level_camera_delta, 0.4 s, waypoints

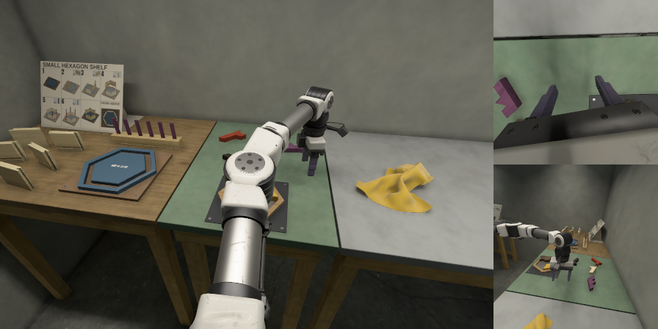R 204 471 641, 2 100 0, 3 0 -100, 71. Base. Camera 530, 0 59 81, 100 0 0

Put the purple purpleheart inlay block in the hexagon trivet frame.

R504500505500506502500 B500500500
